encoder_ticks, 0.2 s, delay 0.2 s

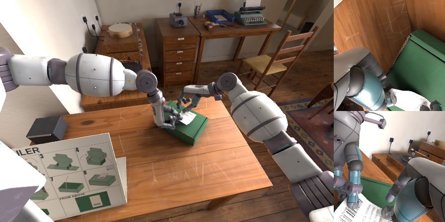R joints 75 12 -59 75 92 -65 -32, 680 215 875, -31 27 -91, 17 96 23, 2, tips 22 42 153, 24 75 155, 9 55 93. L joints 94 68 -93 117 -79 52 12, 593 197 879, 52 -67 -53, 73 3 68, 0, tips 22 -46 153, 25 -62 154, 9 -54 85. Torso joints 477. Base. Head 29 49. Camera 186 39 1437, 58 32 -75, 48 -88 0
2907,2182,1377,2907,3094,1312,1684,2,22,42,153,24,75,155,9,55,93,3121,2820,990,3378,1154,2642,2188,0,22,-46,153,25,-62,154,9,-54,85,477,0,0,2048,2373,2600

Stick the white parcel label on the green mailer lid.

2910,2192,1385,2919,3096,1305,1689,4,21,41,154,24,75,155,9,55,93,3121,2820,990,3380,1153,2642,2190,0,22,-52,152,25,-62,154,9,-54,84,477,0,0,2048,2371,2598
